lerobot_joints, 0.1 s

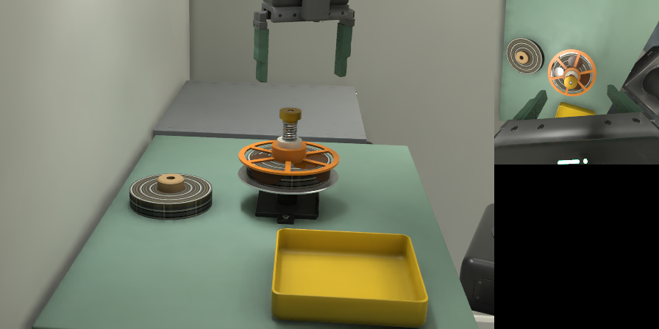R joints -40 13 87 -2 79 -94, 410 201 210, 2 -2 -100, -71 -70 0, 110. Torso joints 317. Camera 45 1160 441, 40 -85 -34, -90 -43 2
{"j1.pos": -40.0, "j2.pos": 13.5, "j3.pos": 87.2, "j4.pos": -1.7, "j5.pos": 79.4, "j6.pos": -94.5, "grip.pos": 100, "t1.pos": 317.0}

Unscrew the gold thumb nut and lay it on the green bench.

{"j1.pos": -39.5, "j2.pos": 14.1, "j3.pos": 86.3, "j4.pos": 0.0, "j5.pos": 79.9, "j6.pos": -77.2, "grip.pos": 100, "t1.pos": 317.0}
